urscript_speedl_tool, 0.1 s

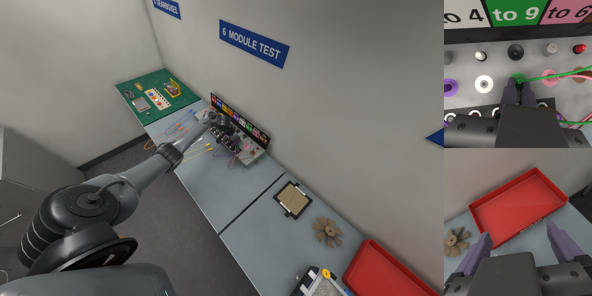R 500 575 -218, 71 67 20, 27 0 -96, 94. L 100 736 588, 43 88 20, 41 0 -91, 11. Base. Head 50 55. Camera 800, 0 82 58, 100 0 0

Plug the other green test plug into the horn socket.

speedl(in_tool([0.000, 0.000, 0.000, 0.00, 0.00, 0.00]), a=5) # right
rq_move(0) # right
speedl(in_tool([0.000, 0.000, 0.000, 0.00, 0.00, 0.00]), a=5) # left
rq_move(187) # left
set_base([0.000, 0.000, 0.00])
set_head([0.00, 0.00])
